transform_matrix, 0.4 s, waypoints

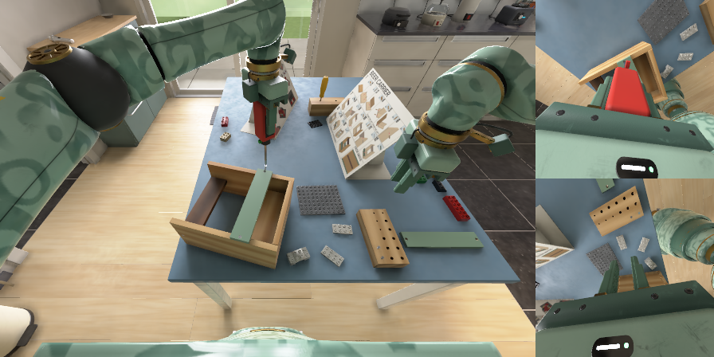R 402 -286 293, 0 0 -100, -98 19 0, 22. L 559 6 332, 0 -1 -100, -82 -57 1, 42. Base. Head 0 50. Camera 129 0 632, 64 0 -77, 0 -100 0
right matrix: -0.194 -0.981 -0.005 0.402 -0.981 0.194 -0.005 -0.286 0.006 0.004 -1.000 0.293; gripper: 0.022
left matrix: 0.568 -0.823 -0.001 0.559 -0.823 -0.568 -0.008 0.006 0.006 0.005 -1.000 0.332; gripper: 0.042
base: 0.000 0.000 0.000
head: -0.001 0.874

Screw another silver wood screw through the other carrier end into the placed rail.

left matrix: 0.567 -0.823 0.000 0.556 -0.823 -0.567 -0.008 0.009 0.007 0.004 -1.000 0.326; gripper: 0.032
